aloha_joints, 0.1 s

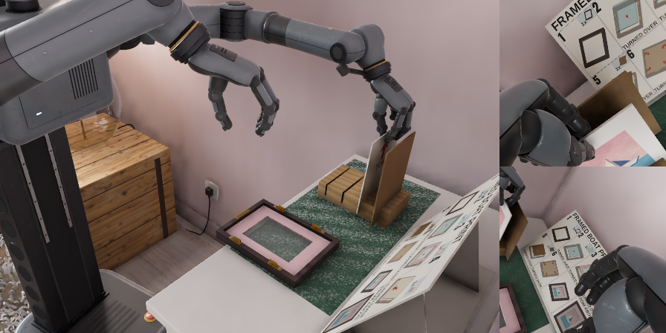R joints 83 56 -52 95 -105 72 -147, 589 -14 367, 10 7 -99, 90 41 12, 40, tips 17 19 124, 26 75 125, 6 75 125, -15 76 121. L joints 68 65 -61 68 85 -54 7, 743 379 209, -1 0 -100, -98 20 1, 0, tips 16 -41 124, 24 -54 125, 6 -54 124, -13 -40 64. Torso joints 650. Base. Camera 907 -543 666, -42 73 -53, 86 51 2
[1.184, 1.134, -1.073, 1.191, 1.478, -0.939, 0.115, 0.00, 0.016, -0.041, 0.124, 0.024, -0.054, 0.125, 0.006, -0.054, 0.124, -0.013, -0.040, 0.064, 1.451, 0.979, -0.903, 1.654, -1.839, 1.260, -2.559, 0.41, 0.017, 0.019, 0.124, 0.026, 0.075, 0.125, 0.006, 0.075, 0.125, -0.015, 0.076, 0.121, 0.650, 0.000, 0.000, 0.000]

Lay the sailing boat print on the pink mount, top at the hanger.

[1.196, 1.139, -1.066, 1.192, 1.481, -0.956, 0.114, 0.00, 0.023, -0.078, 0.103, 0.022, -0.033, 0.115, 0.006, -0.038, 0.115, -0.013, -0.040, 0.061, 1.451, 0.980, -0.902, 1.655, -1.839, 1.260, -2.559, 0.41, 0.017, 0.018, 0.124, 0.026, 0.075, 0.125, 0.006, 0.075, 0.125, -0.016, 0.076, 0.121, 0.650, 0.000, 0.000, 0.000]
